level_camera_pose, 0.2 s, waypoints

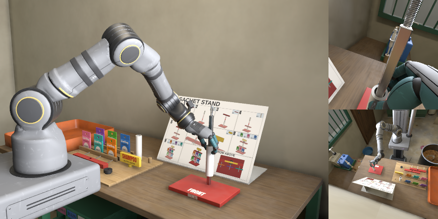R 161 335 1040, 35 88 33, 68 0 -74, 20, tips 13 21 105, 18 53 106, 3 54 105. Base. Camera 481, 0 19 98, 100 -1 0
R540584510535588533568500426020t500500500i500500500m500500500 B500500500

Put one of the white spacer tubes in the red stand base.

R540590510535588533568500426006t501514496i499490497m500495498
